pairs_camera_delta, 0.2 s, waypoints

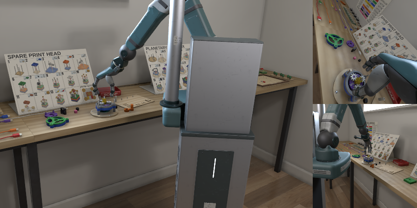R -249 -52 1487, -5 94 33, -93 -16 34, 66, tips 15 7 125, 24 88 126, 6 87 126. Base. Camera 558, 4 -94 -33

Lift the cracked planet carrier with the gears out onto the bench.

position x=-3 y=+34 z=+6 rotation rx=+0.1 ry=-0.6 rz=-0.6 grip=+1 thumb thumb_x=+0 thumb_y=+0 thumb_z=+0 index index_x=+0 index_y=+0 index_z=+0 middle middle_x=+0 middle_y=+0 middle_z=+0 | base forward=+0 left=+0 turn_left=+0.0
